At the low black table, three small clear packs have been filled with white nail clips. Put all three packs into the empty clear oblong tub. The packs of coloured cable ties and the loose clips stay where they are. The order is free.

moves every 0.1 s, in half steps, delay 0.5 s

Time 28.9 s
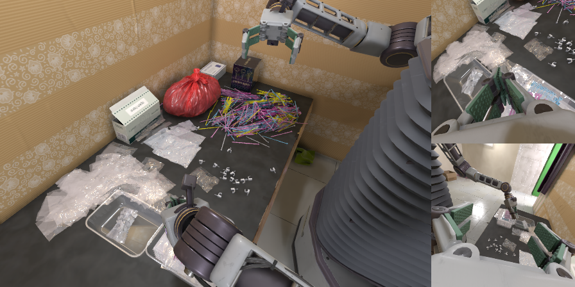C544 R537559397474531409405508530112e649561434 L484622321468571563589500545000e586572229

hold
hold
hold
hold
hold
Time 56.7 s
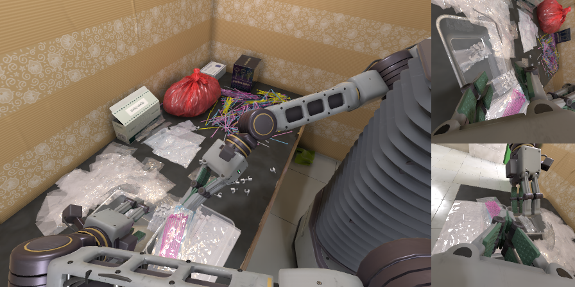C544 R492613320439549437428500570000e620564389 L465626315518571568531431565056e549555258

R500508498 L514498512510496492500
R502504500e490490496 L512488514512496490496
Re490492504 L510488512512496492500
L508488508508498494500
hold
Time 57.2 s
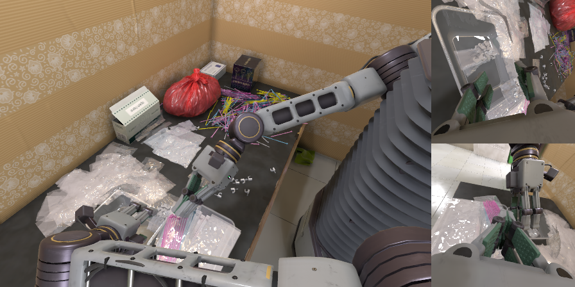C544 R489618318442550436426500567000e616561383 L465633318516573567531432567055e549555262

L504492500502500500500
L504496500
L504496500
hold
hold
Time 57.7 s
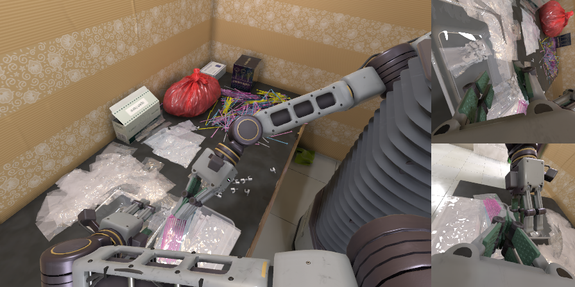C544 R489619318442550436426500567000e615560384 L467632320519566573524425562051e548554264

hold
hold
R502496500
hold
hold
hold
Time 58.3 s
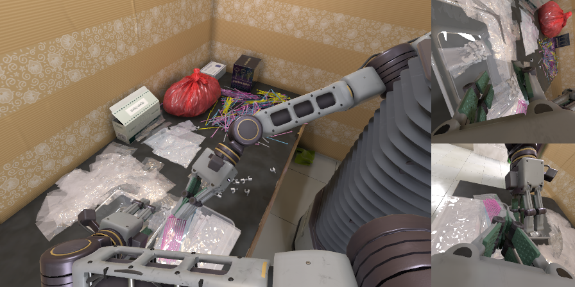C544 R489619318442550436426500567000e615560384 L467632320518566573524425561051e549554264

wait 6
L504492500500500500493
L502490500500500500474
L502488500
L502486500500500500474
L500488498
L498488498500500500491
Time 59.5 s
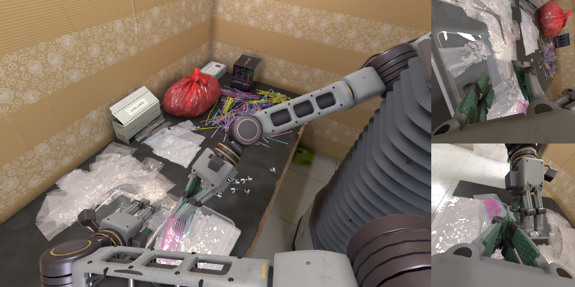C544 R489619318442550436426500567000e615560384 L467632320519566573524425561049e549555263

L498490498
L500494498500500500495
hold
hold
hold
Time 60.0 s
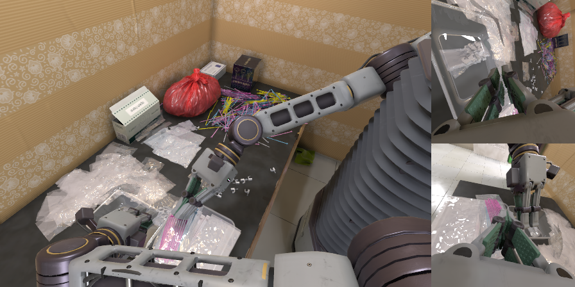C544 R489619318442550436426500567000e615560384 L466630320519565573524425561006e548554263

L504494500498498502500
L500494498498496502500
L496492496500492500500
L490490496502484500500
L486488494500478500500
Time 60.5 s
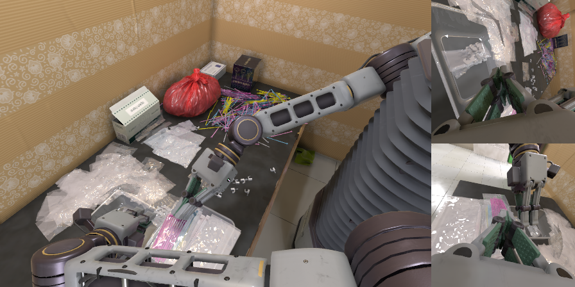C544 R489619318442550436426500567000e615560384 L466630319519565573524425561001e548553264

L482486492500476500500
L482486492500478502500
L484488496502482502500e514514504
L490492496500488500500e512514526
L498496498e506508526
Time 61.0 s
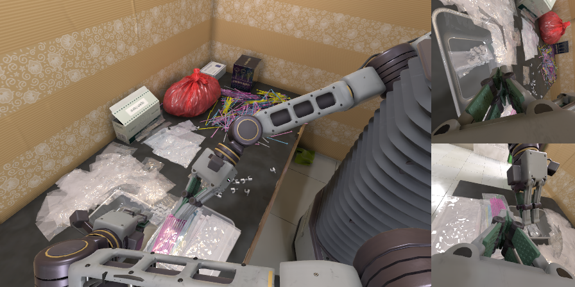C544 R489619318442550436426500567000e615560384 L463629319511566574517425564001e552558260

L502498500500498500500e500500512
hold
hold
hold
L502494500498500500500
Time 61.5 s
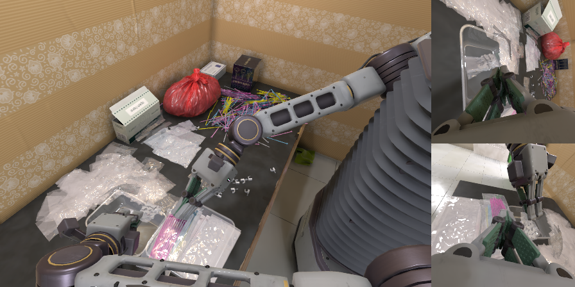C544 R489619318442550436426500567000e615560384 L460627317500566575509425566001e556562260

R504496500 L498494494496500504500
R508496500 L496496488494502508500
R512496500 L492498482490506512500
R516494500 L490500478486510518500
R518494498 L492504482484514520500
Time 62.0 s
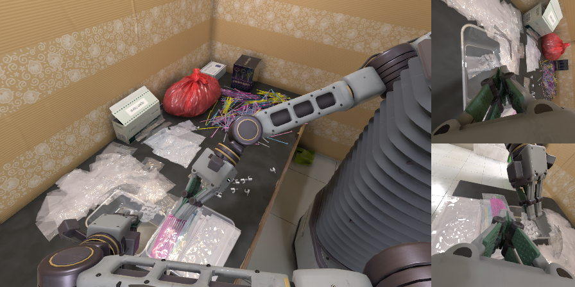C544 R489619318442550436426500567000e615560384 L459627317500566575509425566001e556562260

R520496496500498500500 L498510490484518520500
R520496498 L500514498484520520500
R520496498 L502514502484520518500
R518496498 L504512504486520518500
R518496498 L506510504488520516500
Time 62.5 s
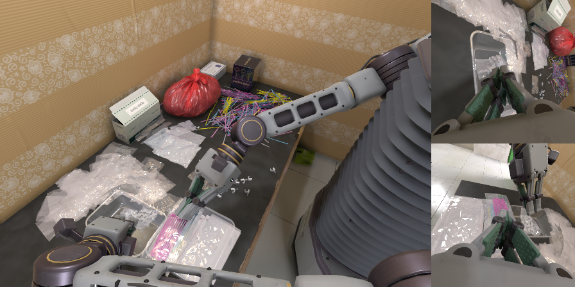C544 R492618317442550436426500567000e618562386 L457629312496574567525435572001e556562258

R518494496 L506508504492516512500
R518496498 L502502504494510508500
R514496500 L502500502
R508494500 L502496502500502502516
R504496500 L502496500500500500500
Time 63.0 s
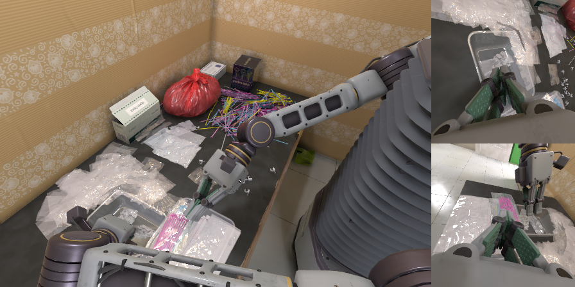C544 R496618317442550436426500567000e621565390 L458633313496581559546449573001e556562259

L502496500
hold
hold
hold
hold
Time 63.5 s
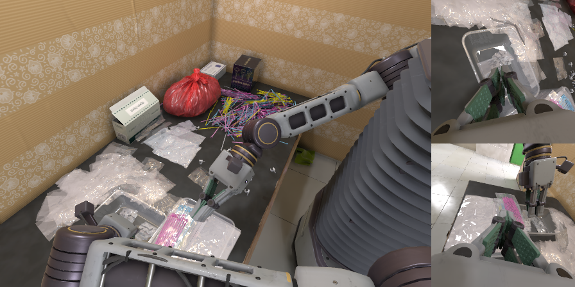C544 R499618317442550436426500567000e623567391 L458634313496582557551453572020e556562259

hold
hold
hold
hold
hold
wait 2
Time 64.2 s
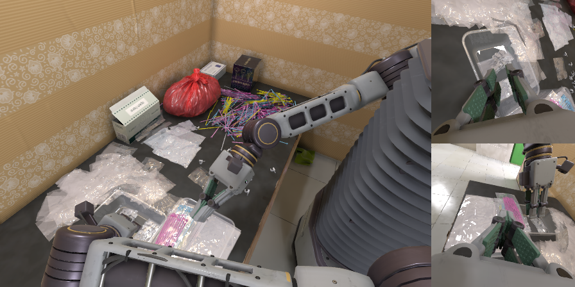C544 R499618317442550436426500567000e623567391 L458634313496582557551453572022e556562259

hold
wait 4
R504486502 L504486500502502500497
R506474504500500500510 L506476502502502498490
R512458512 L510462502504502494500
R520446522500500500530 L512452502508502488496
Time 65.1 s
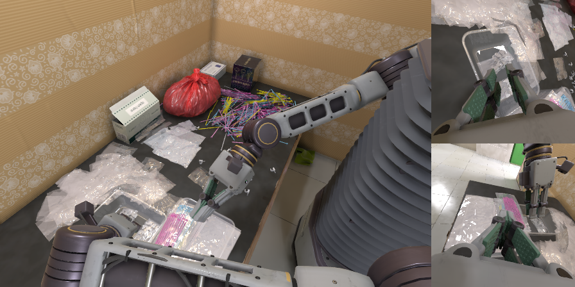C544 R499618317442550436426500567000e623567391 L458634313496582557551453572022e556562259

R532440536500498498500 L512454498510500482500
R540440544502498498533 L514462498512500476494
R545440549502498498500e531498566 L516476494512500472500
R547440549500496498534e531494564 L518484494512498472500
R545442551500496498500e531492558 L524494494508498476500
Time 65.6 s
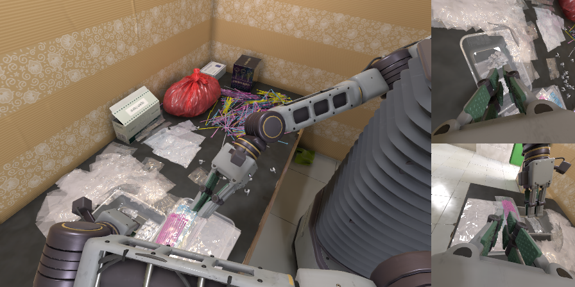C544 R501611320442550436426500567019e626567397 L459627313501580560549448569005e556562258

R541446546500496498519 L528498494504500482500
R532460534 L528500496502500490500
R520474522500498500500 L528498496500500496500
R512486510 L528498494500500498500
R506492502500498500500 L526498494
